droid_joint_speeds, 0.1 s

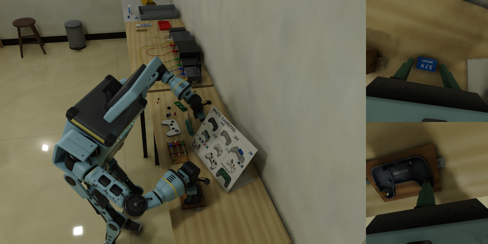R joints 93 14 -73 84 -115 98 32, 523 -39 49, 0 -1 -100, 55 -84 0, 0. L joints 119 97 -117 110 -121 53 60, 397 586 27, 32 22 -92, 56 -83 1, 68. Torso joints 405. Base. Camera 834 -958 1364, -28 72 -64, 93 38 2

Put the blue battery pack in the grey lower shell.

[0.00, 0.00, 0.00, 0.00, 0.00, 0.00, 0.00, 1.00, -0.04, -0.05, -0.04, -0.06, -0.01, -0.08, 0.03, 0.39, 0.000, 0.000, 0.000, 0.00]
